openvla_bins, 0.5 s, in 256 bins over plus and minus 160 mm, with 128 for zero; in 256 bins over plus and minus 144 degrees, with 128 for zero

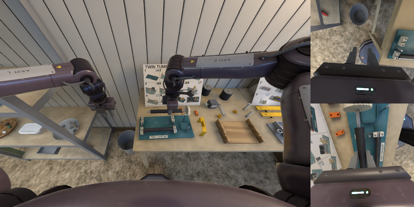R 81 42 597, 0 64 77, 4 77 -64, 21. L -259 63 583, 0 64 77, 100 -3 3, 30. Base. Head 0 50. Camera 626, 0 -64 -77

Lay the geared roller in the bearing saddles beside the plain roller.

92 152 159 128 128 128 0 128 128 128 128 128 128 70 128 128 128 128 128
